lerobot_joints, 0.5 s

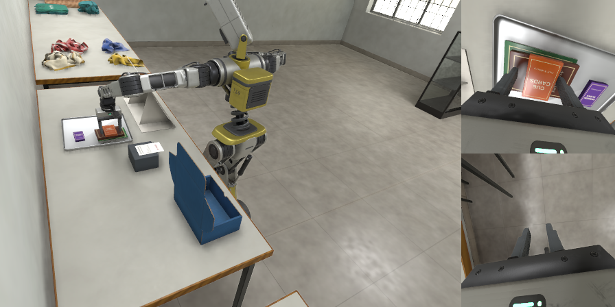R joints 73 65 -84 128 -122 78 -111, 415 -240 145, 37 -2 -93, -6 -100 0, 32. L joints 73 86 -101 88 -90 62 -9, 339 531 40, 0 0 -100, 18 98 0, 78. Torso joints 426. Base. Camera -946 963 892, 57 -58 -58, -64 -76 14
{"right_j1.pos": 73.0, "right_j2.pos": 64.5, "right_j3.pos": -84.4, "right_j4.pos": 127.6, "right_j5.pos": -122.2, "right_j6.pos": 78.4, "right_j7.pos": -110.6, "right_grip.pos": 29, "left_j1.pos": 73.0, "left_j2.pos": 86.4, "left_j3.pos": -101.2, "left_j4.pos": 87.8, "left_j5.pos": -89.9, "left_j6.pos": 61.9, "left_j7.pos": -8.8, "left_grip.pos": 71, "t1.pos": 426.2, "forward.pos": 0.0, "left.pos": 0.0, "turn_left.pos": 0.0}

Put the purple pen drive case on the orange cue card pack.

{"right_j1.pos": 73.0, "right_j2.pos": 64.6, "right_j3.pos": -84.4, "right_j4.pos": 127.7, "right_j5.pos": -122.1, "right_j6.pos": 78.4, "right_j7.pos": -110.6, "right_grip.pos": 29, "left_j1.pos": 73.3, "left_j2.pos": 87.6, "left_j3.pos": -97.1, "left_j4.pos": 72.0, "left_j5.pos": -77.1, "left_j6.pos": 57.7, "left_j7.pos": -29.3, "left_grip.pos": 65, "t1.pos": 426.2, "forward.pos": -0.1, "left.pos": 0.0, "turn_left.pos": 0.0}
